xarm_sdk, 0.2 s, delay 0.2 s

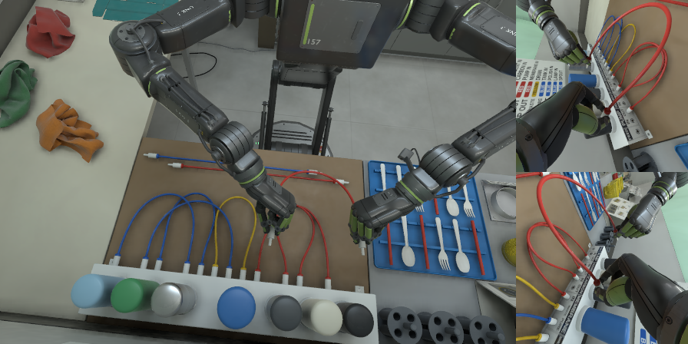R 586 -118 187, 62 -5 -78, 6 100 -1, 0, tips 14 37 124, 15 60 127, 7 44 66, -9 40 59, -20 38 54. L 589 85 187, 61 4 -79, -6 100 0, 1, tips 15 -36 124, 16 -58 126, 6 -46 63, -10 -43 56, -20 -38 54. Base. Camera 724 -156 810, -40 -1 -92, -9 100 3
right.set_servo_cartesian([586.3, -117.6, 187.0, -179.1, 38.7, 177.0])
right.set_gripper_position(0)
right.move_thumb(14.3, 37.2, 123.5)
right.move_index(15.4, 59.9, 126.5)
right.move_middle(6.7, 43.8, 66.0)
right.move_ring(-9.5, 39.7, 59.1)
right.move_little(-20.0, 37.8, 54.1)
left.set_servo_cartesian([588.8, 84.9, 186.7, 180.0, 37.7, -176.5])
left.set_gripper_position(12)
left.move_thumb(14.9, -35.5, 123.6)
left.move_index(15.7, -58.3, 125.7)
left.move_middle(6.4, -45.6, 63.2)
left.move_ring(-9.7, -43.0, 55.8)
left.move_little(-20.2, -38.0, 54.0)
base.move(0.0, 0.0, 0.0)

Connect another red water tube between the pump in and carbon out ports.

right.set_servo_cartesian([634.0, -99.9, 114.5, -179.1, 38.7, 181.0])
right.move_thumb(18.2, 62.9, 111.7)
right.move_index(20.5, 33.1, 115.2)
right.move_middle(6.6, 43.6, 66.6)
right.move_ring(-9.7, 39.9, 58.8)
right.move_little(-19.2, 37.6, 54.1)
left.set_servo_cartesian([636.4, 85.5, 115.5, 180.2, 38.1, -180.3])
left.set_gripper_position(0)
left.move_thumb(18.8, -62.0, 111.4)
left.move_index(21.4, -29.6, 111.3)
left.move_middle(6.3, -45.6, 63.0)
left.move_ring(-9.9, -43.2, 55.2)
left.move_little(-19.5, -38.0, 54.2)
base.move(-0.1, 0.0, 0.0)
